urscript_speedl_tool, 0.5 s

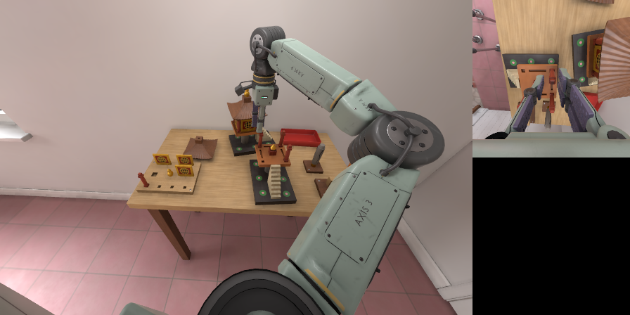R 81 325 517, 0 100 0, -4 0 100, 26. Base. Camera 547, 0 68 73, 100 0 0

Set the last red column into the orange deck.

speedl(in_tool([0.218, -0.049, 0.031, -0.01, 0.00, 0.06]), a=5)
rq_move(194)
set_base([0.000, 0.000, 0.000])
